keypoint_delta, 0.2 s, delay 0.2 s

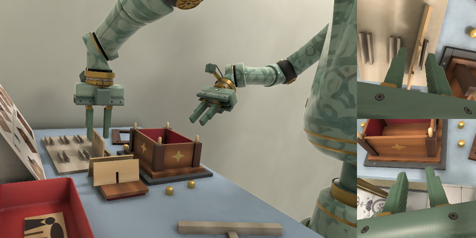R 69 133 753, -55 62 -56, -72 0 70, 26. L -184 172 649, 0 100 0, 89 0 46, 28. Base. Camera 231, 2 18 98, 100 -9 0

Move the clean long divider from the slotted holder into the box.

R500500500 L500506500499501500499500500 B500500500
